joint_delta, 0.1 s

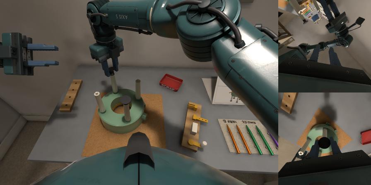R joints 102 -19 -119 38 -55 81 1, 527 110 204, -3 0 -100, 76 -65 -3, 34. L joints 51 71 -53 91 -12 74 -135, 439 246 332, 0 -100 0, 71 -1 70, 30. Torso joints 411. Base. Head 0 49. Camera 108 1 552, 66 0 -75, 0 -100 0

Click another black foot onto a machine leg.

R535561504634482402554491 L500500500499500501500500 B500500500
